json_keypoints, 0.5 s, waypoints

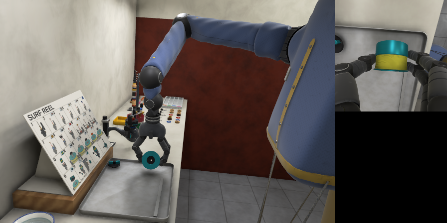R 603 -206 69, 1 -10 -99, -99 -12 1, 67, tips 0 -44 176, 15 46 178, -15 44 178. Base. Camera 376 808 578, 16 -95 -27, -98 -18 7
{"arm": {"points": [602.7, -193.9, 188.6, 646.6, -201.0, 69.0, 560.1, -211.5, 69.6], "thumb": [0.0, -44.5, 176.4], "index": [15.2, 46.2, 178.0], "middle": [-15.2, 44.2, 177.9]}, "base": [0.0, 0.0, 0.000]}

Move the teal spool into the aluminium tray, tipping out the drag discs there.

{"arm": {"points": [593.8, -149.8, 170.8, 639.4, -197.6, 64.3, 568.7, -211.6, 64.7], "thumb": [0.0, -23.5, 172.3], "index": [15.2, 28.5, 174.9], "middle": [-15.2, 27.5, 175.0]}}
